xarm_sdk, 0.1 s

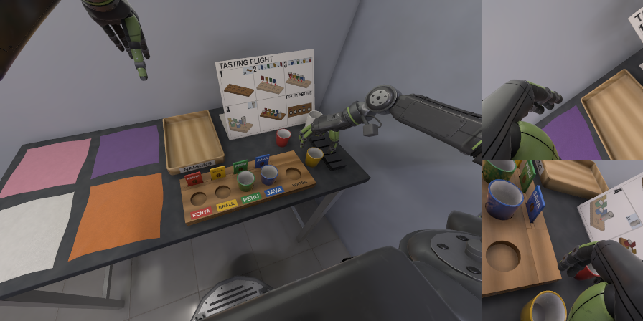R 435 -407 99, -1 0 -100, 66 75 0, 74, tips 15 2 125, 24 91 126, 7 92 126, -10 40 66, -22 39 60. L 588 51 372, 0 0 -100, -100 0 0, 96, tips 15 12 123, 21 -106 124, 4 -106 125, -13 -107 122, -28 -104 102. Base. Head -18 50. Camera 96 -27 552, 61 -20 -77, -31 -95 0
right.set_servo_cartesian([435.4, -407.2, 98.8, -179.7, -0.2, 139.0])
right.set_gripper_position(659)
right.move_thumb(15.0, 2.1, 124.7)
right.move_index(24.2, 91.3, 125.8)
right.move_middle(6.7, 91.6, 125.6)
right.move_ring(-9.6, 40.4, 65.8)
right.move_little(-21.5, 38.8, 59.6)
left.set_servo_cartesian([587.8, 50.9, 372.0, 179.9, 0.1, -90.0])
left.set_gripper_position(850)
left.move_thumb(15.1, 12.0, 123.1)
left.move_index(21.1, -105.6, 124.2)
left.move_middle(4.0, -106.2, 125.3)
left.move_ring(-12.5, -106.9, 121.5)
left.move_little(-28.1, -104.4, 102.2)
base.move(0.0, 0.0, 0.0)
head.move(-18.0, 49.9)

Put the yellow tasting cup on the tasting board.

right.set_servo_cartesian([438.4, -419.3, 87.6, -179.7, -0.1, 139.0])
right.set_gripper_position(661)
right.move_thumb(15.1, 2.0, 124.6)
right.move_index(24.1, 91.6, 125.8)
right.move_middle(6.7, 91.8, 125.7)
right.move_ring(-9.7, 40.4, 66.0)
right.move_little(-21.3, 38.8, 59.6)
left.set_servo_cartesian([587.8, 51.2, 371.9, 179.9, 0.1, -90.0])
base.move(0.0, 0.1, 0.0)
